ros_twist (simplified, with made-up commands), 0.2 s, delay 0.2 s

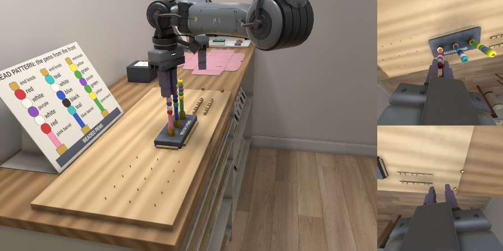R 300 -333 149, 0 0 -100, 22 -98 0, 26. L 326 45 177, 0 0 -100, -46 -89 0, 15. Base. Camera 65 935 502, 21 -88 -42, -98 -21 -4

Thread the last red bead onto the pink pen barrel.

right_twist: {linear: {x: 0.000, y: 0.000, z: 0.000}, angular: {x: 0.00, y: 0.00, z: 0.00}}
right_gripper: {position: 0.026}
left_twist: {linear: {x: 0.000, y: 0.000, z: 0.000}, angular: {x: 0.00, y: 0.00, z: 0.00}}
left_gripper: {position: 0.027}
cmd_vel: {linear: {x: 0.000, y: 0.000}, angular: {z: 0.00}}
